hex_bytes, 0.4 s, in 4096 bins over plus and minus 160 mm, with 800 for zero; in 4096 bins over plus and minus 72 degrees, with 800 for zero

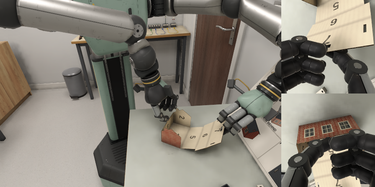R 62 397 462, 29 96 -3, 54 -14 83, 0, tips 0 0 144, 23 11 108, 0 11 108, -23 11 108. L 227 388 375, -61 79 -7, 63 54 56, 0, tips 0 0 146, 23 -11 108, 0 -11 108, -23 -11 108. Base. Camera 470, -4 54 84, 100 7 0

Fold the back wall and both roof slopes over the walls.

7FF809800800800800FB6800800800800800800800800800800800800AA36F487790E91065AFFF8007F77F4800800800800800800800800800800800800
